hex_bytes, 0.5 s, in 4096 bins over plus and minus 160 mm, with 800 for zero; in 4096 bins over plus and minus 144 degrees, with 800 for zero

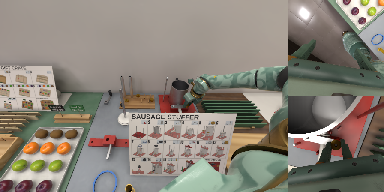R 275 551 495, -10 98 19, 91 1 42, 27. L -511 282 -79, 0 100 1, 87 0 49, 110. Base. Camera 624, 0 69 72, 100 0 0

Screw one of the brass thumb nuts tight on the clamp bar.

7FE7FC7FD8018029F69CE800800800800800800000800800800
